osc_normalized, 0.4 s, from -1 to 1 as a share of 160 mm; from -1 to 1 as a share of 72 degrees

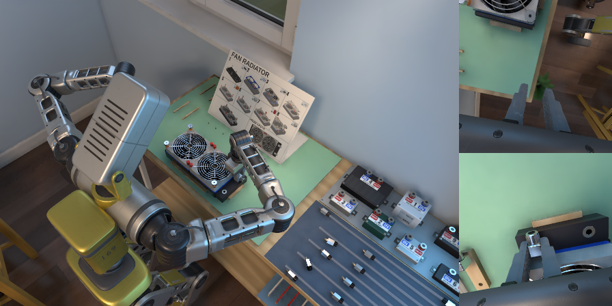R 449 -105 840, 0 0 -100, -100 4 0, 17. L 329 301 969, 0 0 -100, -100 4 0, 24. Base. Camera -138 -571 1938, 46 41 -79, 66 -75 0

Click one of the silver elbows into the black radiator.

[-0.001, 0.000, 0.100, 0.000, 0.000, 0.000, 1.00, 0.000, 0.000, 0.000, 0.000, 0.000, 0.000, 0.56, 0.000, 0.000, 0.000]
